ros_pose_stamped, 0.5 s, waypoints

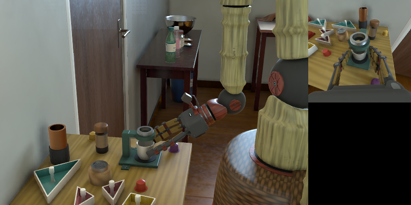R 430 -109 51, 77 41 -49, 48 -88 1, 66. Camera 24 895 646, 34 -86 -39, -93 -37 0
pose: {position: {x: 0.4296, y: -0.1089, z: 0.0507}, orientation: {x: -0.836, y: -0.217, z: -0.490, w: 0.120}}
gripper: {position: 0.0665}

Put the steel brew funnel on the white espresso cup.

pose: {position: {x: 0.3931, y: -0.1258, z: 0.1259}, orientation: {x: -0.874, y: -0.180, z: -0.442, w: 0.086}}
